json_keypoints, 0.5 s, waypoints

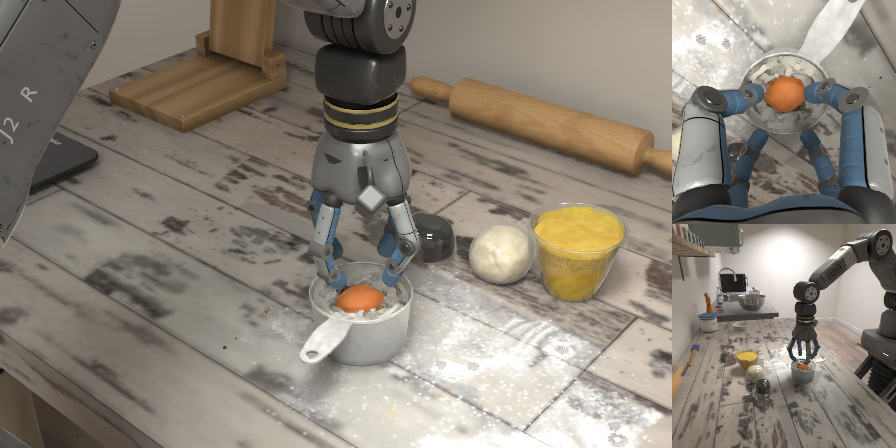R 462 60 87, -1 0 -100, 0 100 0, 49, tips 0 -31 123, 31 0 123, 0 31 123, -31 0 123. Camera -70 -399 552, 63 58 -52, 66 -75 -3
{"arm": {"points": [462.5, 60.2, 207.5, 461.5, 25.8, 87.5, 461.7, 94.6, 87.5], "thumb": [0.0, -31.0, 123.2], "index": [31.4, 0.0, 123.1], "middle": [0.0, 31.2, 123.1], "ring": [-31.3, 0.0, 123.0]}}

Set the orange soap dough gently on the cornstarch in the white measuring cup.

{"arm": {"points": [462.9, 60.4, 250.8, 461.9, -4.8, 130.7, 462.1, 125.9, 130.8], "thumb": [0.0, -66.7, 123.4], "index": [67.0, 0.0, 123.3], "middle": [0.0, 66.8, 123.2], "ring": [-66.9, 0.0, 123.2]}}
